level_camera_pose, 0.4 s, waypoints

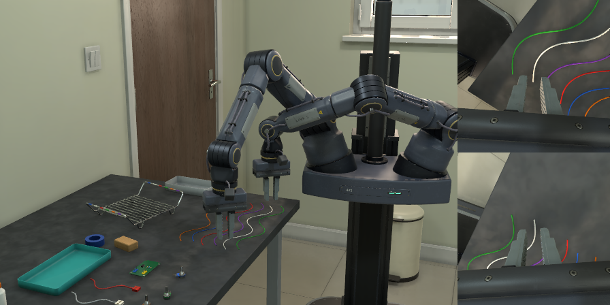R -16 636 1438, 0 100 0, -97 0 -24, 18. L 129 637 1732, 0 100 0, -97 0 -24, 18. Camera 677, 0 27 96, 100 1 0
R496659610500600500403500476018 L532659683500600500403500476018

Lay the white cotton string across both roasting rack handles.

R495667610 L532667683
